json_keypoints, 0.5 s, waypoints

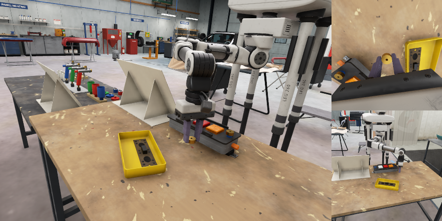R 791 117 114, 1 0 -100, 94 -33 1, 27. Base. Camera 1222 463 407, -63 -69 -36, -75 65 6
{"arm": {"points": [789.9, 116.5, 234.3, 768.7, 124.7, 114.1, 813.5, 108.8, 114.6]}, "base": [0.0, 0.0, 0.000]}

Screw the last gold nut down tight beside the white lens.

{"arm": {"points": [736.8, 48.4, 253.8, 718.5, 39.5, 133.7, 756.0, 57.1, 133.8]}, "base": [0.0, -0.1, 0.000]}
